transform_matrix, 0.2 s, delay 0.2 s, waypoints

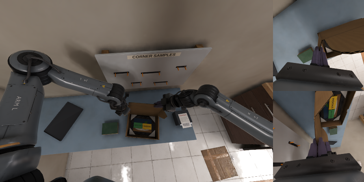R 450 -55 311, -4 58 -82, -98 -18 -8, 6. L 377 145 233, 8 -3 -100, -33 -94 0, 2. Base. Head 15 63. Camera 221 17 913, 44 12 -89, 26 -96 0
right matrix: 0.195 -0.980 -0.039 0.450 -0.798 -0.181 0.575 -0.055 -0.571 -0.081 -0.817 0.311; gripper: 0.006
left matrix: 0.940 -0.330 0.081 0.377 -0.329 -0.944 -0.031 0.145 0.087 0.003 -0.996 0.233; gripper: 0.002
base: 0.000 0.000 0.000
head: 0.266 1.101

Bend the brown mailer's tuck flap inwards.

right matrix: 0.453 -0.829 0.329 0.428 -0.749 -0.153 0.645 -0.057 -0.485 -0.538 -0.690 0.302; gripper: 0.000
left matrix: 0.940 -0.331 0.081 0.376 -0.329 -0.944 -0.031 0.145 0.086 0.003 -0.996 0.233; gripper: 0.000
head: 0.268 1.101
